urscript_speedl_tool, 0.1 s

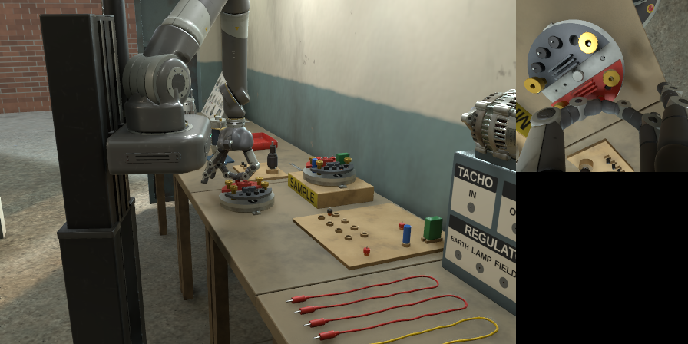R -73 485 1522, 0 100 0, -95 0 30, 0, tips 0 -12 157, 30 101 173, 0 8 159, -30 101 173. Base. Camera 1353, 0 29 96, 100 1 0

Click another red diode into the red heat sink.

speedl(in_tool([-0.002, -0.003, 0.025, 0.00, 0.00, 0.00]), a=5)
rq_move(255)
set_thumb([0.000, 0.011, -0.007])
set_index([0.000, 0.000, 0.000])
set_middle([0.000, 0.000, 0.000])
set_ring([0.000, 0.000, 0.000])
set_base([0.000, 0.000, 0.00])
